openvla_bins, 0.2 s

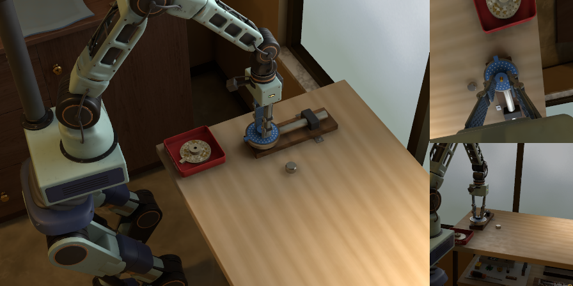R 130 -47 1948, 4 68 73, -42 -65 63, 31. Camera 2273, -4 -68 -73

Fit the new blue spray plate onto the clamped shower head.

128 128 128 128 128 128 85
